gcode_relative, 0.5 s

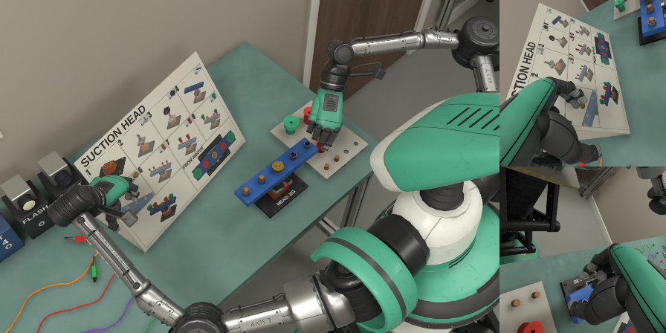R 384 -81 996, 8 9 -99, -65 76 1, 20, tips 15 22 125, 15 71 126, 6 43 74, -10 40 66, -22 39 59. L 521 419 1052, 1 0 -100, -51 86 0, 65, tips 15 -7 125, 24 -87 126, 7 -87 125, -10 -41 66, -21 -39 59. Base. Camera -102 610 2099, 41 -37 -83, -68 -74 -1

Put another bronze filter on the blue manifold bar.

T1 G91 G1 X-8.5 Y-46.4 Z-71.7 A1.9 B-2.4 C8.1 S20.2
T2 G91 G1 X0.0 Y0.0 Z0.0 A0.0 B0.0 C0.0 S65.2
